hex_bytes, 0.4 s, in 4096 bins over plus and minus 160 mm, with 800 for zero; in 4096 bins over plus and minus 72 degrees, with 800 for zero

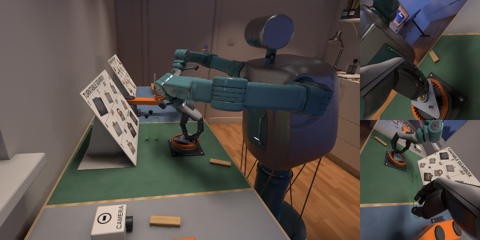R -19 307 1061, 0 100 0, -49 0 -87, 17, tips 15 31 125, 24 62 125, 6 63 125. L 61 374 741, 1 100 0, -100 1 9, 14, tips 17 -31 124, 24 -63 126, 6 -57 124. Base. Camera 440, 2 38 92, 100 -5 0

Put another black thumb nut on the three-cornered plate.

800800800800800800D2B8008008008008008008008008008037FB7F48037FE81DFFF84E83482080A7D780F8007ED808800800800
